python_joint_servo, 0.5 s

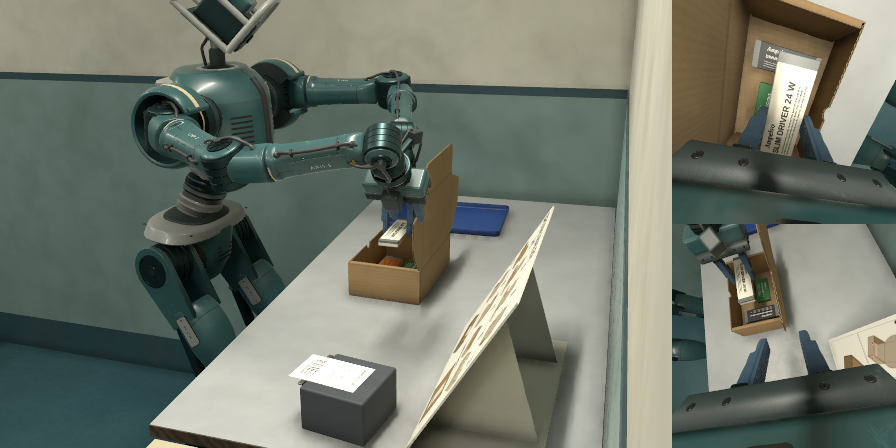R joints 85 34 -68 46 113 -96 -79, 601 -227 235, -5 64 -77, 100 8 0, 41. L joints 93 14 -100 82 96 -75 -16, 488 -5 114, 1 -11 -99, -99 -11 0, 43. Torso joints 380. Base. Camera 1124 -1504 699, -44 83 -33, 89 46 -3
right.servo_j([1.492, 0.594, -1.180, 0.794, 1.973, -1.673, -1.385])
right.gripper.move(0.041)
left.servo_j([1.622, 0.245, -1.753, 1.438, 1.679, -1.304, -0.283])
left.gripper.move(0.043)
torso.move(0.380)
base.move(0.000, 0.000, 0.000)

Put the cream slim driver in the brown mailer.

right.servo_j([1.491, 0.594, -1.180, 0.796, 1.973, -1.672, -1.385])
left.servo_j([1.470, 0.167, -1.805, 1.318, 1.575, -1.199, -0.330])
left.gripper.move(0.033)
